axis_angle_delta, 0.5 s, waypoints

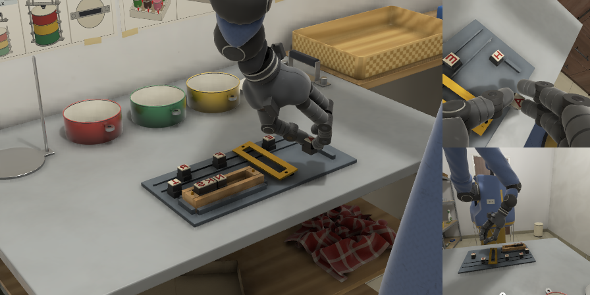R 479 -162 902, -11 -57 -81, -91 -27 31, 5, tips 0 -15 176, 15 10 176, -15 16 178. Camera -165 803 1465, 59 -67 -45, -76 -65 -2

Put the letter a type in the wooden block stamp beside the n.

position: 3.3 6.8 0.5; rotation: -0.56 0.72 -0.41 0.3; gripper: 0.0; thumb: 0.0 0.5 -0.2; index: 0.0 -0.1 0.0; middle: 0.0 -0.7 -0.2
